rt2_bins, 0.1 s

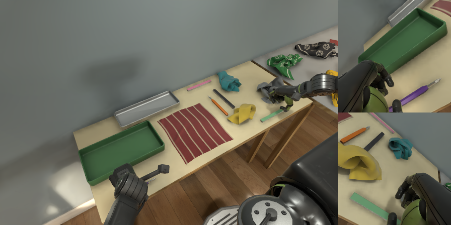R 373 -351 841, -1 -1 -100, 100 -2 -1, 16, tips 17 25 106, 17 69 108, 6 44 74, -10 40 66, -22 39 59. L 373 371 837, -1 0 -100, -100 -2 1, 15, tips 17 -26 106, 17 -68 107, 6 -43 74, -10 -40 66, -22 -39 60. Base. Camera 53 390 1515, 59 -32 -74, -50 -87 -2

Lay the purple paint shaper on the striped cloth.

0 128 128 128 128 128 128 211 128 128 128 128 128 128 128 128 128 128 128 128 128 128 128 128 128 128 128 128 128 216 128 128 128 128 128 128 128 128 128 128 128 128 128 128 128 128 128 128
